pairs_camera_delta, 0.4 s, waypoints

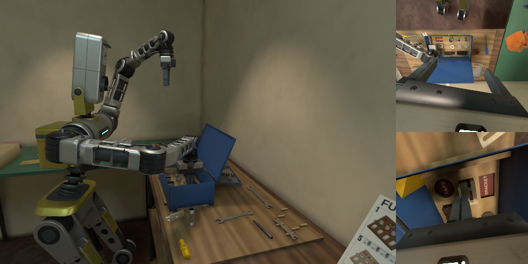R -39 248 1037, -3 98 21, -95 4 -30, 2. L -153 -238 1109, -2 98 22, -6 -22 97, 110. Base. Camera 549, 2 -98 -22

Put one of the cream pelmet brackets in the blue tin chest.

R: position x=+0 y=+16 z=+4 rotation rx=+0.1 ry=+0.0 rz=-0.1 grip=-2 | L: position x=+0 y=+0 z=+0
